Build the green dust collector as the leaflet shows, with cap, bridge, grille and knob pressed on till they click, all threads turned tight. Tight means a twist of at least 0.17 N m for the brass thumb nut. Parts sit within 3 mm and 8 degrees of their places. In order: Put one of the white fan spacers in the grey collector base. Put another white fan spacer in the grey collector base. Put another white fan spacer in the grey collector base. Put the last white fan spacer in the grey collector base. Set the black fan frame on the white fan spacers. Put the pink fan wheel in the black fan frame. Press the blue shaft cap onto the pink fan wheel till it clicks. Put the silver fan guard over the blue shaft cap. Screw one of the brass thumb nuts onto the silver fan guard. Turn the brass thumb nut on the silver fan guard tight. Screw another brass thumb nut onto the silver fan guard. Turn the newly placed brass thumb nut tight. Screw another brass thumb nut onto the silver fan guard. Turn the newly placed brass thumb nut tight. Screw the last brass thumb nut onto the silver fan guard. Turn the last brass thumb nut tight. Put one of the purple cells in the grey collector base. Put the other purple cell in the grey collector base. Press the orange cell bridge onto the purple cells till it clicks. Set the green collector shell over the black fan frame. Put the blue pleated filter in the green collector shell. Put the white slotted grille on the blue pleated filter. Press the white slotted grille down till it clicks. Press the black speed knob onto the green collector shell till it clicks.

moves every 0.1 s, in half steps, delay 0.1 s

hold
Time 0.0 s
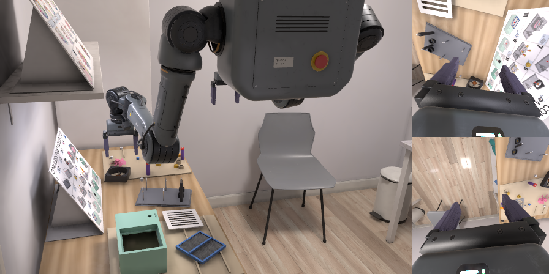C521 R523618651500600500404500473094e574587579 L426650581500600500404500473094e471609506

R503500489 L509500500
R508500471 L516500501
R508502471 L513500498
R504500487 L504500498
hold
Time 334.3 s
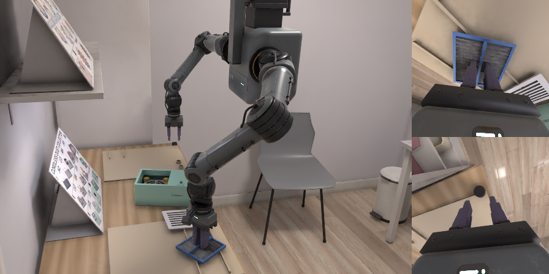C521 R461698740500600500600500510042e502572767 L502703518500600499424500565020e544580486

hold
hold
hold
hold
L499480503501502502500
L494458510501504502500
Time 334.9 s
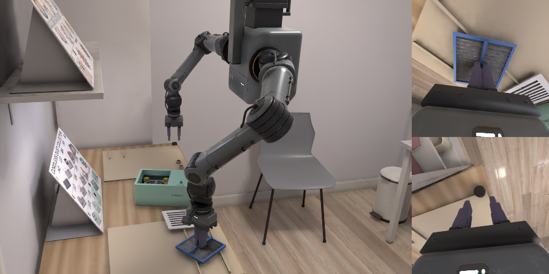C521 R461698740500600500600500510042e502572767 L502702518500600499424500565005e544580486

L480450535500512500500
L462452566499520498500
L451458584499524498500
L448464587500526500500e413498527
L449468589502526499500e407496534
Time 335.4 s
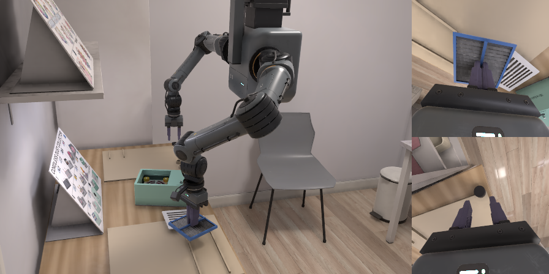C521 R461698740500600500600500510042e502572767 L493689533499600499436500576005e537578487

L449468589500526500500e408496540
L450468591500526500500
L450468591500526500500
L449468589500526500500
L447468590500526500500
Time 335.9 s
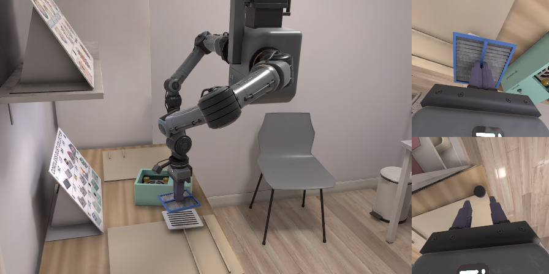C521 R461698740500600500600500510042e502572767 L479681558499600500457500590005e512577499

L449468589500524500500e422486571
L449468589500524500500
L449468589500526500500
L450468591502526499500
L449468589502526499500e443468587
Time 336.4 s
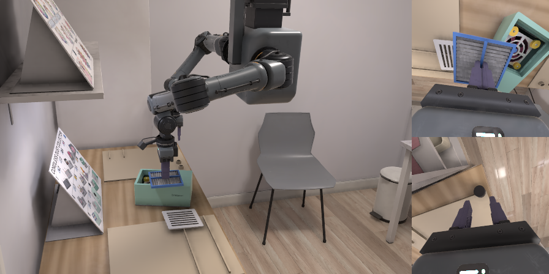C521 R461698740500600500600500510042e502572767 L465672583500600500480500598005e492574519

L448474587500526500500e447456594
L453502580500524500500e460486588
L463534568501520502500e473518574
L480550540501512502500
L491552513e498540519
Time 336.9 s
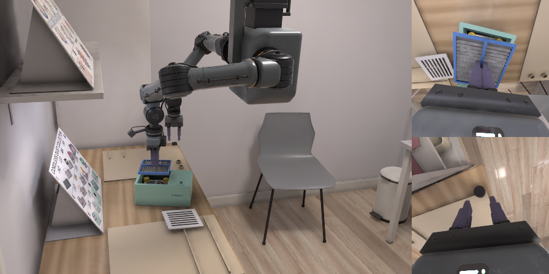C521 R461698740500600500600500510042e502572767 L453673604500600500501500600005e480570542

L498540501e504536503
L502522499
L499510498
L499504498
hold
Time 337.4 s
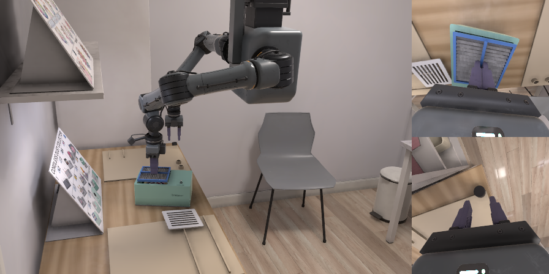C521 R461698740500600500600500510042e501571767 L453680605499600500502500600005e480577545

hold
L500500500
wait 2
L500504500
L500508500497502499500
L500510500
L500508500
L499508498
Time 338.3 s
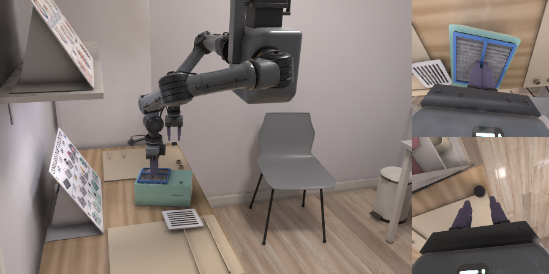C521 R461698740500600500600500510042e501571767 L453682605500600499503501600005e479578546

L500508500
hold
hold
hold
L499510498
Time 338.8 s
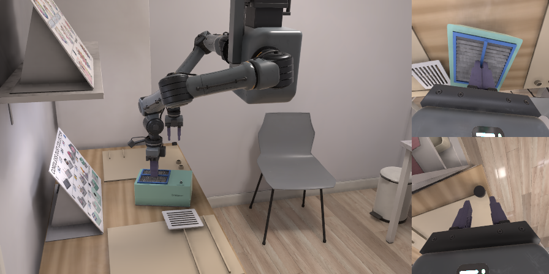C521 R461698740500600500600500510042e501571767 L453683605500600499503501600005e479579547

L500520500
L500518500
L500508500
L500504500
hold
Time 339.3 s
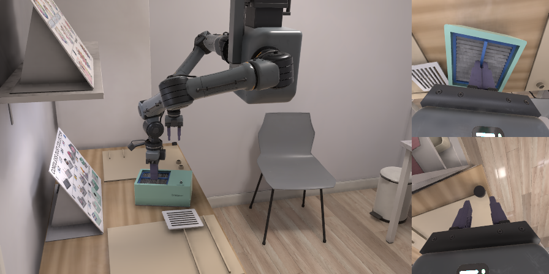C521 R461698740500600500600500510042e501571767 L452687605500600499503501600005e480581548

hold
L502500499500500500512
hold
L500500500
hold
hold
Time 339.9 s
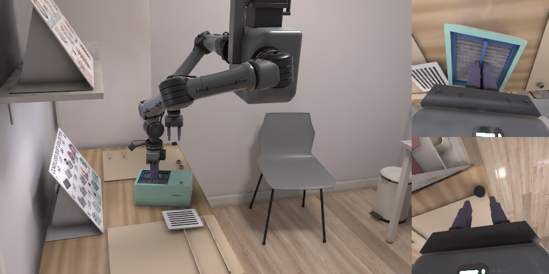C521 R461698740500600500600500510042e501571767 L453687605499600499503501600016e480581547

hold
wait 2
L500480500
L501462497499498498500
L503458489500488496500
L509466482502478495507
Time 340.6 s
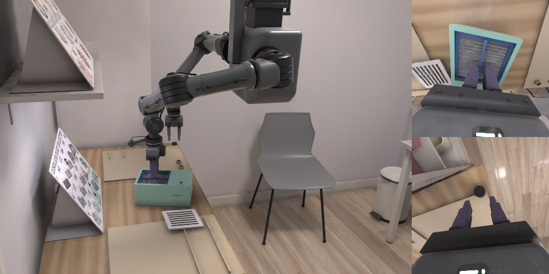C521 R461698740500600500600500510042e501571767 L453681604500600499501501600017e480579546

L513478473503472492500
L514488470503468489500
L515496468503464489500
L518504469505464488500
L518506469505464488500
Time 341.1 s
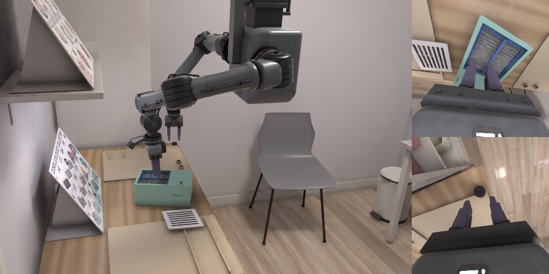C521 R461698740500600500600500510042e501571767 L457677596509599505468499595024e484579535

L515506468506464490500
L513506469506466490500
L515508468506466490500
L514506470507464492500
L514506470508464494500
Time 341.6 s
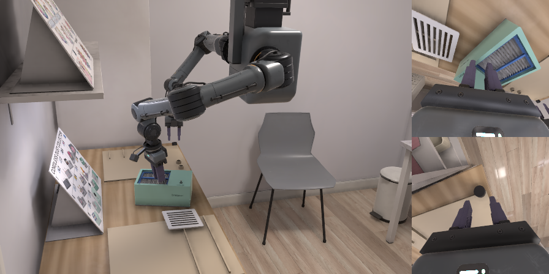C521 R461698740500600500600500510042e501571767 L461679588515598514441498581024e489582525

L513506469508464494500e536508452
L513506469510466493500e537506454
L513506469511466495500
L512506471511464495500
L511506470509464495500
